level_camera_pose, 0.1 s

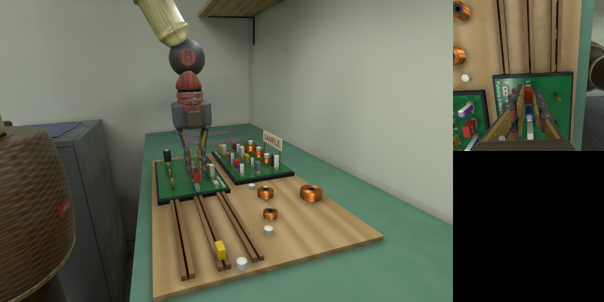R -90 247 600, 0 100 0, -96 0 -29, 14. Camera 325, -1 31 95, 100 4 0
R477562400500600500404500471014

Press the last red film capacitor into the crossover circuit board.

R478564400499600501404499471000
